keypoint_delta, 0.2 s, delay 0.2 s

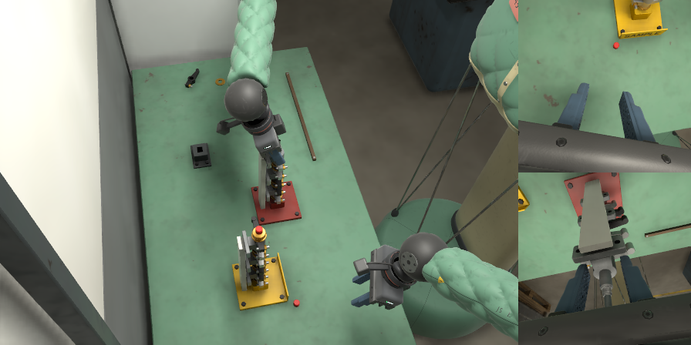R 45 989 755, 34 94 7, -19 0 98, 40. L 210 1041 429, -41 91 7, 15 0 99, 40. Base. Camera 1981, 0 82 58, 100 0 0

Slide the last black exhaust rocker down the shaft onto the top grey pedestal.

R476458513487504492494504493 L500500500 B500500500
